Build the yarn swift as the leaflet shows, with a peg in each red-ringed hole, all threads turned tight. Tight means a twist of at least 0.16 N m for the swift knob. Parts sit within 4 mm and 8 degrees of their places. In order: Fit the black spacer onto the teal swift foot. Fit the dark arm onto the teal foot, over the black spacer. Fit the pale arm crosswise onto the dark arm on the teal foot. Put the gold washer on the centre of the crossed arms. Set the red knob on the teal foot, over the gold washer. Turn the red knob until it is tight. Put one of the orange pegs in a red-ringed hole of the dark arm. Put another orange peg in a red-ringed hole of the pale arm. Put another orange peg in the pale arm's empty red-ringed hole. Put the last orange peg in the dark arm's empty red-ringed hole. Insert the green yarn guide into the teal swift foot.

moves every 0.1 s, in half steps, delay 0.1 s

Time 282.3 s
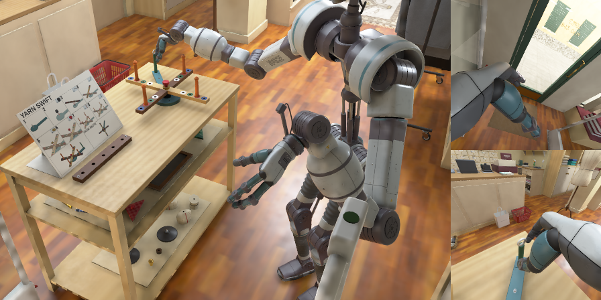C537 R409765812455589492479498598031t521522653i522593655m508554592e543744745 L511700479418557511507490599119t521514652i530370654m506370654e624761497

R533406507
R524400506
R517408504
R511432502
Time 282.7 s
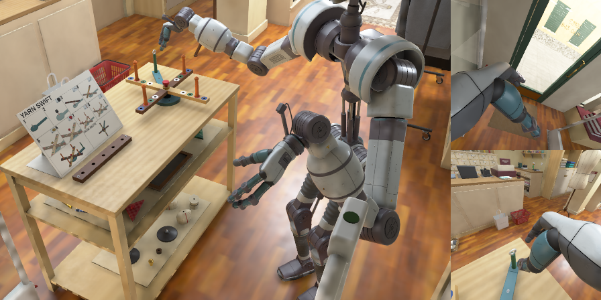C537 R416745814455589492479498598031t521522653i522593655m508554592e546740751 L511700479418557511507490599119t521514652i530370654m506370654e623761497

R507452502
R504476500
hold
hold
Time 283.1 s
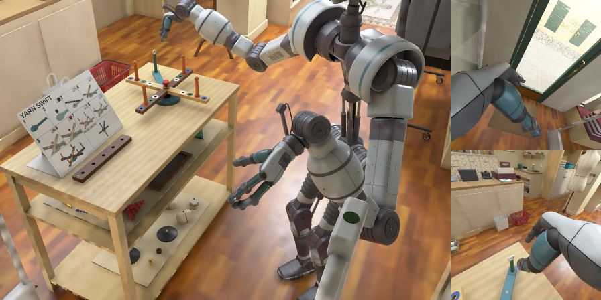C537 R417736814455589492479498598031t521522653i522593655m508554592e545738752 L511700479418557511506490599119t521514652i530370654m506370654e624761497

hold
hold
hold
hold
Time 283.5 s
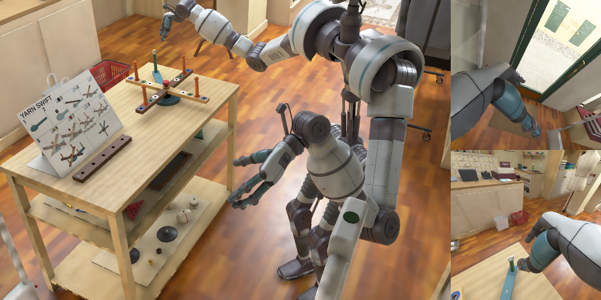C537 R417736814455589492479498598031t521522653i522593655m508554592e545738752 L511700479418557511506490599119t521514652i530370654m506370654e623761497

hold
hold
hold
hold
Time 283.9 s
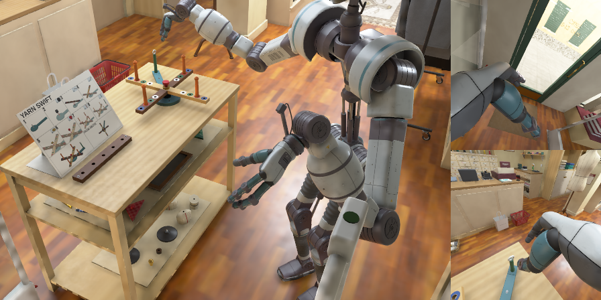C537 R417736814455589492479498598031t521522653i522593655m508554592e545738752 L511700479418557511506490599119t521514652i530370654m506370654e623761497

done
